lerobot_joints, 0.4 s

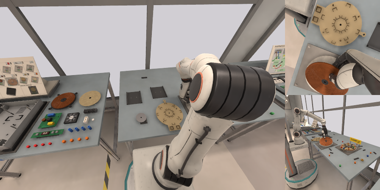R joints 22 6 113 -48 72 -104, 418 -321 96, -23 -84 -48, 13 47 -88, 0, tips 23 74 171, 30 95 177, 6 95 177, -17 93 172, -39 95 154. Torso joints 424. Base. Head -8 47. Camera 20 145 631, 68 -10 -73, -14 -99 0
{"j1.pos": 22.3, "j2.pos": 5.8, "j3.pos": 112.7, "j4.pos": -47.5, "j5.pos": 72.3, "j6.pos": -103.7, "grip.pos": 0, "thumb_x.pos": 23.3, "thumb_y.pos": 74.3, "thumb_z.pos": 170.7, "index_x.pos": 29.8, "index_y.pos": 95.5, "index_z.pos": 177.3, "middle_x.pos": 6.0, "middle_y.pos": 94.7, "middle_z.pos": 176.7, "ring_x.pos": -17.4, "ring_y.pos": 93.4, "ring_z.pos": 172.1, "little_x.pos": -39.3, "little_y.pos": 95.3, "little_z.pos": 154.4, "t1.pos": 424.2, "forward.pos": 0.0, "left.pos": 0.0, "turn_left.pos": 0.0, "pan.pos": -8.0, "tilt.pos": 46.9}

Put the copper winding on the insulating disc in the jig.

{"j1.pos": 22.1, "j2.pos": 6.3, "j3.pos": 113.6, "j4.pos": -47.4, "j5.pos": 70.7, "j6.pos": -102.2, "grip.pos": 0, "thumb_x.pos": 22.4, "thumb_y.pos": 90.1, "thumb_z.pos": 162.7, "index_x.pos": 29.6, "index_y.pos": 80.0, "index_z.pos": 173.0, "middle_x.pos": 6.3, "middle_y.pos": 90.2, "middle_z.pos": 174.8, "ring_x.pos": -17.2, "ring_y.pos": 91.1, "ring_z.pos": 171.5, "little_x.pos": -39.3, "little_y.pos": 95.2, "little_z.pos": 154.4, "t1.pos": 424.3, "forward.pos": 0.0, "left.pos": -0.1, "turn_left.pos": 0.0, "pan.pos": -7.9, "tilt.pos": 47.0}
